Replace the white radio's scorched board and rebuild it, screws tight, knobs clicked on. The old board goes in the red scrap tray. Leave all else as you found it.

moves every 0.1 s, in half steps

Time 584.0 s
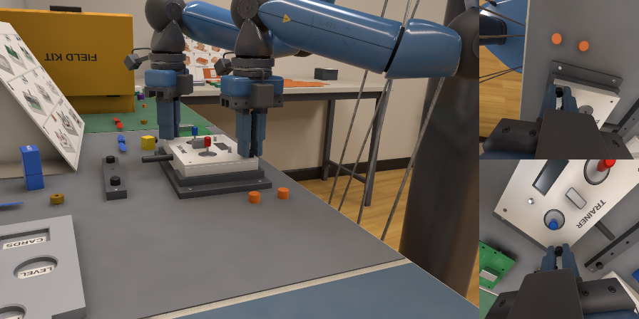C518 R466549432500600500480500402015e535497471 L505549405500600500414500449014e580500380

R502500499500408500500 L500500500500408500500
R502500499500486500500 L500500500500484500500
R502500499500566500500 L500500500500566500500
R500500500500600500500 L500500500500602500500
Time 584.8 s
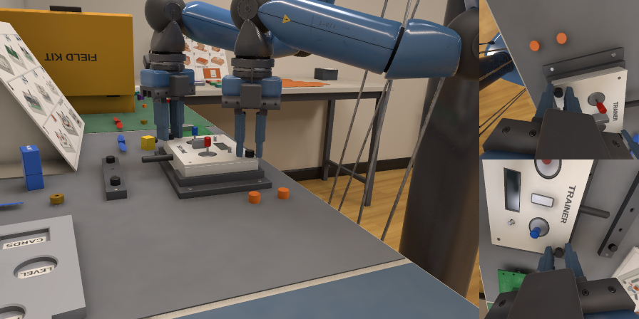C518 R466549431500600500422500437023e535497471 L505549405500600500401500516022e580500380

R500498500500608500500 L500500500500608500500
R500498500500606500500 L500498500500608500500
R500500500500606500500 L500498500500606500500
R500500500500608500500 L500500500500606500500
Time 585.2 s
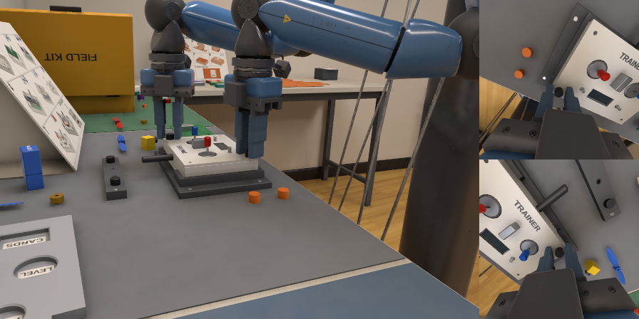C518 R466549431500600500401500515023e535497471 L505549405500600500445500583022e581500380

R500500500500608500500 L500500500500608500500
R500500500500608500500 L500500498500608500500
R502500500500608500500 L500500498500608500500
R502498500500608500500 L500500500500608500500
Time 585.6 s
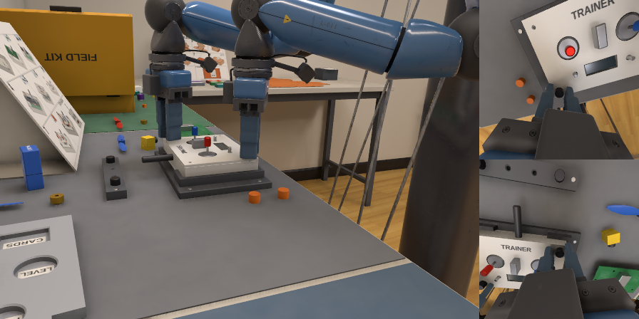C518 R466549431500600500444500583023e535497471 L505549405500600500524500597022e581500380

R500498500500608500500 L502500500498608500500
R500500500500606500500 L502498500498608500500
R500500500500608500500 L500498500500608500500
R500500500500608500500 L498500500500606500500
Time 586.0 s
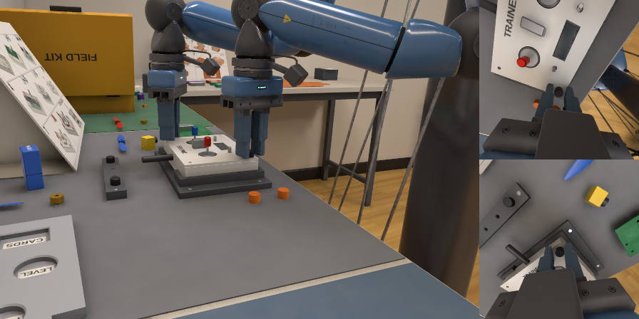C518 R466549431500600500523500597023e535497471 L505549405500600500588500548022e581500380

R500500500500608500500 L500500500500608500500
R500500500500608500500 L500500500500608500500
R500498500500606500500 L500500500500608500500
R500498500500606500500 L500500500500606500500
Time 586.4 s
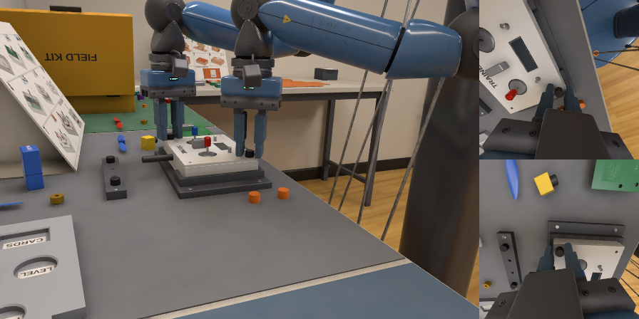C518 R466549431500600500587500549023e535497471 L505549405500600500595500467022e580500380

R500500500500608500500 L502500500500608500500
R500500500500608500500 L502498500500608500500
R500500500500608500485 L500498500500606500486
R500500500500608500500 L500500500500608500500
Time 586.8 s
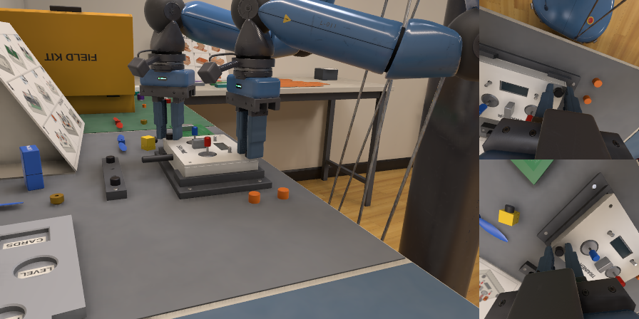C518 R466549431500600500595500468023e535497471 L505549405500600500540500408022e580500380

R500500500500600500500 L500500500500600500500
R500498500500562500500 L500500500500562500500
hold
hold
